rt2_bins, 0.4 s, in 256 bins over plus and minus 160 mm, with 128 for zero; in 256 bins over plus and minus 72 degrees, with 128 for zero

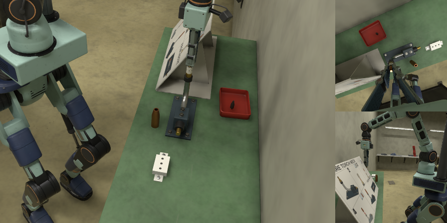R 478 249 198, 0 0 -100, 41 -91 0, 11. Base. Camera 983 -537 828, -43 60 -68, 76 64 8

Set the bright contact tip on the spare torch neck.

0 128 127 128 128 128 128 216 128 128 128
